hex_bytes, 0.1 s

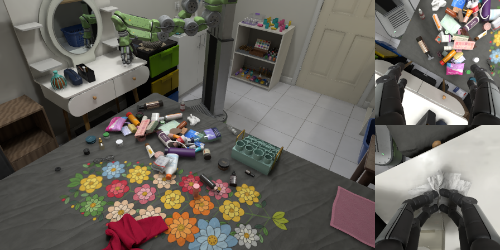R -485 897 1999, -2 100 -1, -85 -2 -53, 0, tips 18 -3 146, 18 11 146, -18 10 146, -18 -5 146. L -368 681 1591, 18 98 -3, -14 0 -99, 126, tips 18 74 147, 18 -74 147, -18 -74 147, -18 74 147. Base. Camera 1163, 2 62 79, 100 -3 0

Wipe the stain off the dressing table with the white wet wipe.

7FC82D7FF800800800FFF8008008008008008008008008008008008008067F97FF800800800000800800800800800800800800800800800800800800800
